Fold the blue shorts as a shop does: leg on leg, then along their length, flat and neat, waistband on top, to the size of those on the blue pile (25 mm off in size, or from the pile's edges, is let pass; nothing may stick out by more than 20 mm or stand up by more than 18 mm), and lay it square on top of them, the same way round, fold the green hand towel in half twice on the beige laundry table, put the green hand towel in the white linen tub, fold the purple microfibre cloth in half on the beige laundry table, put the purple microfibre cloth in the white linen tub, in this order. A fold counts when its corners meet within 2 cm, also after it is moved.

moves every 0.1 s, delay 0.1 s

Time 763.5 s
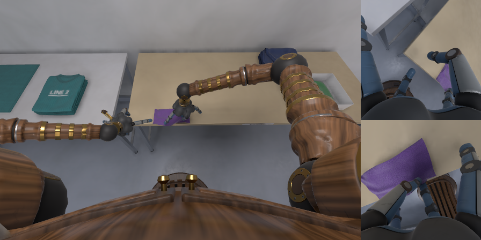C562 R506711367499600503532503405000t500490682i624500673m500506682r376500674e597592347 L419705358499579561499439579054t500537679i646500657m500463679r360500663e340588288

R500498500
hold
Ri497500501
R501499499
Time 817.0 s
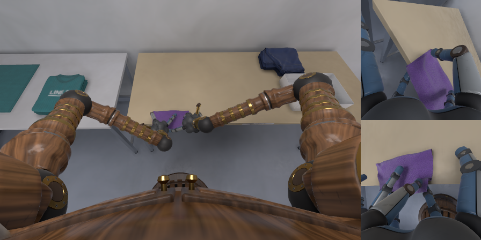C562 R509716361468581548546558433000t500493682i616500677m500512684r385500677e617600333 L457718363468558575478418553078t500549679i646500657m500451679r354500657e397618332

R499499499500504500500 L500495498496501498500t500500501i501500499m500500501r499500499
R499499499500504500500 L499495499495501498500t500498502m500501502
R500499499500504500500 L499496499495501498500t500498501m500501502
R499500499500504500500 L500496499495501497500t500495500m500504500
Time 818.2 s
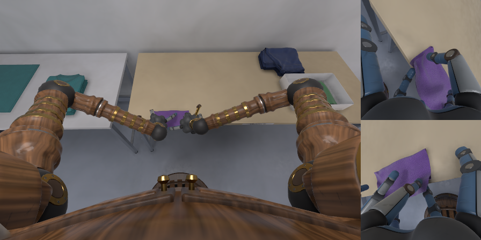C562 R509716361477583552534556425000t500493682i616500677m500512684r385500677e615606332 L458714364478575562475434571046t500532678i644500660m500467678r355500659e387605333

R500499499500504500500 L501499502495501498500t500499502m500501502
R499499499499504500500 L500499502495501498500t500496501m500503501r498500498
R499499499499504500500 L500501501495502498500t500496500m500505500
R500499499500503499500 L500501500497501498500t500496498i502500498m500505498
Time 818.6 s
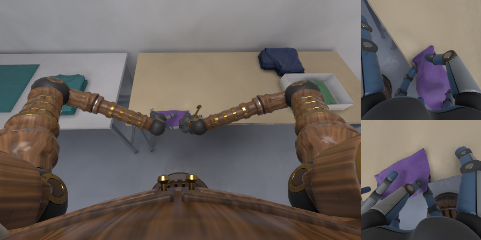C562 R509716361480583552529556422000t500493682i616500677m500512684r385500677e614608331 L458714365481580557475440576039t500528679i644500660m500470679r357500660e385602333

R500500499 L500499499499500499500t500493496i499500501m500511495r501500500
Lt500500501i504500497m500501500r496500496
Lt500502502m500498502r495500496
Li503500497r495500496
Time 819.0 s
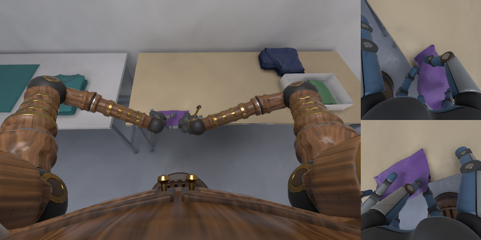C562 R509716361482583553527556421000t500493682i616500677m500512684r385500677e613609331 L459715365483582554475443578025t500522677i643500660m500478676r360500663e384601333

Lr496500496
Li502500498
Lr498500498
Lr496500496
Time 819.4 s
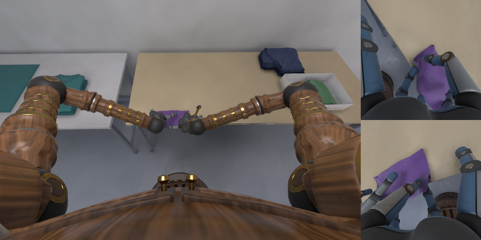C562 R509716361482583553527556421000t500493682i616500677m500512684r385500677e613609331 L459715365483582554475443578031t500525679i643500660m500475679r357500660e384601333

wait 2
Lr497500497
Lt500502500m500498500
L499499501497501499500t500503500m500497500r497500497
L499499503493502498500t500502500m500498500
L498499505490503497500t500504500m500496500
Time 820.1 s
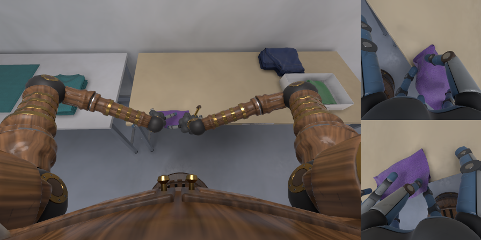C562 R509716361482583553527556421000t500493682i616500677m500512684r385500677e613609331 L458715365484584552475446580035t500528679i644500659m500473679r358500661e383600333

L498500505489504497500t500502500m500498500r497500497
L498500505487506496500t500504500m500496500
L500501505485508496500
L501501506485509496500r497500497
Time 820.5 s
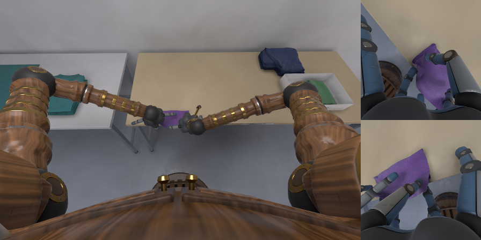C562 R509716361482583553527556421000t500493682i616500677m500512684r385500677e613609331 L458715367491593537480462590043t500531679i644500659m500469679r359500662e380592334

L502502505484509497500e503482507
L501502504485509498500m500499500r497500497e501494502
L502502503486509498500r497500497e503496503
R500499499 L501502502488507498500r494500495
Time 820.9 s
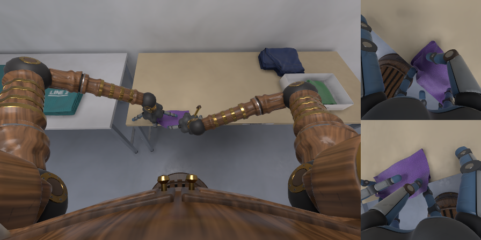C562 R509717361482583553527556421000t500493682i616500677m500512684r385500677e613610331 L459717369498599515492485598045t500533679i644500659m500468679r360500663e380585337

L502501502490505499500t500498500i502500498m500502500
L502500499493503499500t500496498i501500499m500504498
Lt500498500i502500498m500501500r497500497
L499500497499500500500t500499500i502500498m500501500
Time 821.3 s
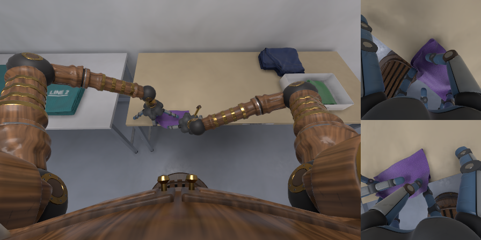C562 R509716361482583553527556421000t500493682i616500677m500512684r385500677e613609331 L460718369500600502499498600041t500530678i644500660m500470678r355500658e383583339

L499500496t500496498i500500499m500507497r502500501
L500499496t500497500i503500497m500503500r498500498
L500499496t500497501m500502501
L500499496m500501502
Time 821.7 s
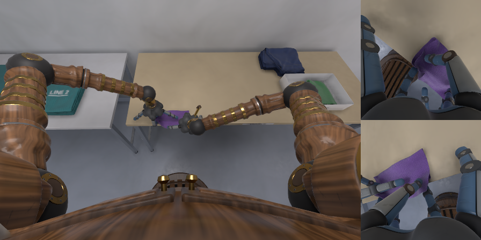C562 R509716361482583553527556421000t500493682i616500677m500512684r385500677e613609331 L460718368500600502499498600034t500527678i641500662m500473677r359500662e383583339

L500499496t500496501i504500496m500503501
L500499496t500495500m500504500
Lt500494500m500505500
L500500497t500495500m500505500
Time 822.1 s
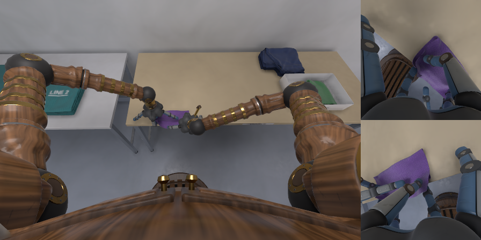C562 R509716361482583553527556421000t500493682i616500677m500512684r385500677e613609331 L460718366500600502499498600027t500522679i641500662m500476679r357500661e382583338

L501500496m500505500
L501499497t500496498i504500496m500505498
Lt500492496i501500499m500511495r501500500
Lt500490495i497500502m500513493r505500504
